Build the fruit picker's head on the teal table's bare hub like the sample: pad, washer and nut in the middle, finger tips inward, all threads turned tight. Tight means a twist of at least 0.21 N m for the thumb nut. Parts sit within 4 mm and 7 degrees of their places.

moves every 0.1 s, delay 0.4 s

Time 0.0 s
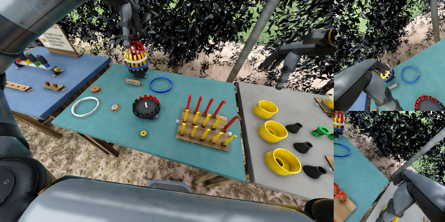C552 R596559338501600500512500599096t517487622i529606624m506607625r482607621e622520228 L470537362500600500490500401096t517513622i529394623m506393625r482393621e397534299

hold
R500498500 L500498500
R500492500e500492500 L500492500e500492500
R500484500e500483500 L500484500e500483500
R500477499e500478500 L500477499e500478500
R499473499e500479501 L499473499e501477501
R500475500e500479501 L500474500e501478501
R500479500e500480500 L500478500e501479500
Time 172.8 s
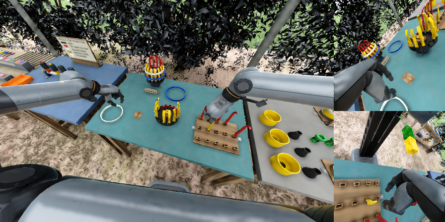C552 R559613328515594531422530445011t516527623i525565625m506544574r487540567e621530264 L430616357500600500437500423010t517473624i525435625m506456575r487460566e378535265

R500504501
R500501500
hold
hold
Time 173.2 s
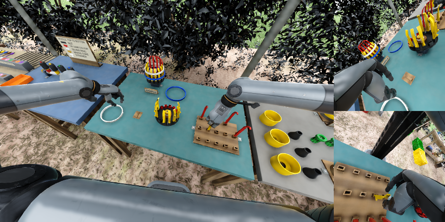C552 R564625331509594532433530432011t516527623i525565625m506544575r487540567e619535269 L430616357500600500437500423010t517473624i525435625m506456575r487460566e378535264

hold
Rt501503500i500496500
Rt500504500
Ri499495500
Rt500503500i500495500
Rt500503500i499495500
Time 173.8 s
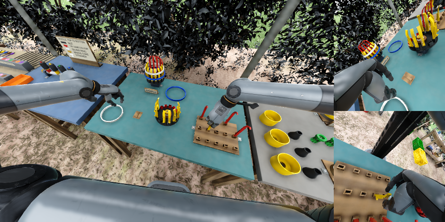C552 R564626331509594532433530432011t516527623i525565625m506544574r487540567e619536270 L430616357500600500437500423010t517473624i525435625m506456575r487460566e378535265

Ri499495500
Rt500503501i499495500
Rt500503501i499494500
Rt500504500
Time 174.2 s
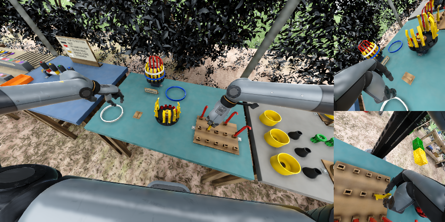C552 R564626331509594533433530432004t517531623i525560625m506544574r487540567e619536270 L430616357500600500437500423010t517473624i525435625m506456575r487460566e378535265

Rt500506500
Rt501504499i500496499
Rt501507498i499492497m500500498r500500498
Rt501510496i499489495m500500497r500500497
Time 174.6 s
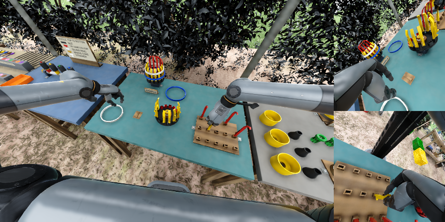C552 R564626331509594533433530432000t517534624i524554625m506544574r487540567e619536270 L431616357500600500437500423010t517473624i525435625m506456575r487460566e378535265

hold
Rt502511497i499489496m500500497r500500497
R500498500m500500497r500500497
R500495500m500500497
R500491500m500500497r500500497
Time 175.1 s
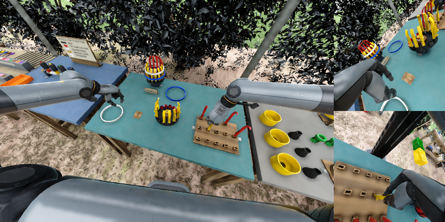C552 R564626331509594532433530432000t516536624i524551625m506544573r487540565e619536270 L430616357500600500437500423010t517473624i525435625m506456575r487460566e378535265

R500487500
R498482500500502500500m500500497r500501497
R494478500500507500500
R487475501500517500500m500500497r500501498
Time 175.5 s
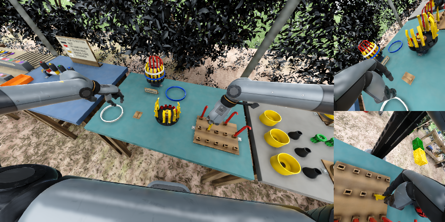C552 R564626331509594532433530432000t516536624i524551625m506544569r487540561e619535270 L430616357500600500437500423010t517473624i525435625m506456575r487460566e378535265

R479474502500528500500
R471473504499539500500e496487501
R466473505499546500500m500501499r500501499e494485504
R464473505500549500500
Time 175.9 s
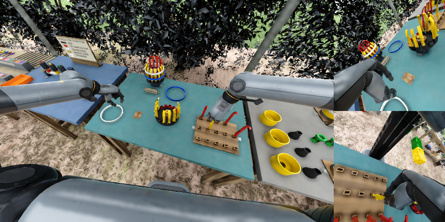C552 R563620331510594532431530434000t515536624i524550625m506544566r487541559e620533268 L430616357500600500437500423010t517473624i525435625m506456575r487460566e378535265

R464473505500549500500
R465473505500548500500
R466473505500549501500
R466473506500550501500e479483521
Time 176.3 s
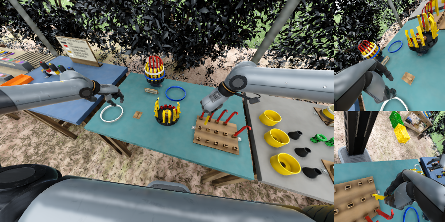C552 R552607333526594522407530480000t515536624i524550625m506544564r487541557e618528268 L430616357500600500437500423010t517473624i525435625m506456575r487460566e378535265

R465472506500551500500e472480525
R466472506500551500500t504511496i499491496r500501500e467480526
R466472506501552500500e462479525
R466471506501552500500e457478524
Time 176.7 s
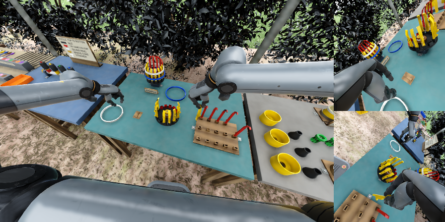C552 R538595334534594499417531546000t515536624i524550625m506545563r487542557e613523274 L430616357500600500437500423010t517473624i525435625m506456575r487460566e378535265

R467472505500551500500e454479520
R467473505500551500500e451480517
R467475504501552500500e449482514
R467486504501551500500t504513497i499494498e450488512
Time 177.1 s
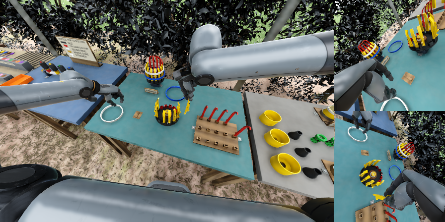C552 R522583336524594476472530591000t515535624i524549624m506545563r486543556e599514285 L430616357500600500437500423010t517473624i525435625m506456575r487460566e378535265

R469501503501549500500e452497512
R472518503500544500500e458506512
R477531502500536500500e466512512
R486543501500523500500i499491496e478517512
